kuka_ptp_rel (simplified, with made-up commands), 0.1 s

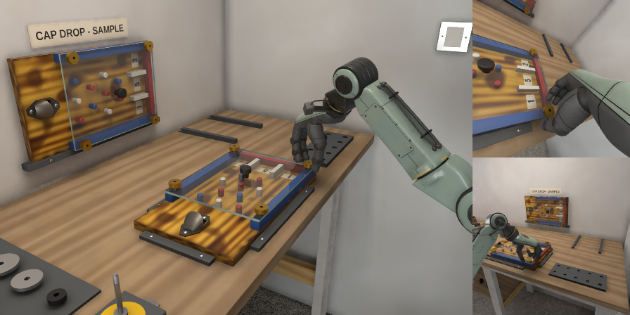R joints -31 7 124 -18 -97 23, 522 215 64, 1 0 -100, 100 2 1, 44, tips 18 23 149, 31 85 150, 8 86 150, -13 48 80. Torso joints 644. Base. Camera -286 684 455, 87 -30 -39, -32 -95 0

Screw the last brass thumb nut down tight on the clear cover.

PTP_REL {A1 0.06, A2 -0.01, A3 0.02, A4 0.05, A5 0.01, A6 -0.03}
GRIP(40.4)
SET_thumb({thumb_x 1.0, thumb_y 1.0, thumb_z -0.1})
SET_middle({middle_x -0.1, middle_y -1.2, middle_z -0.1})
